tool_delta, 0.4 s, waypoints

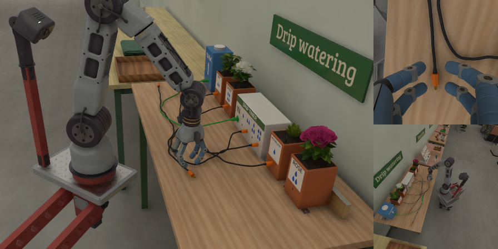R 32 723 1089, -2 100 3, 88 0 48, 28, tips 19 -22 147, 18 22 146, -18 22 146, -18 -22 146. Base. Camera 777, 2 47 88, 100 -4 0

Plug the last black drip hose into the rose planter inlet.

R500498540500500498499t500500500i500500500m500500500r500499500 B500500500
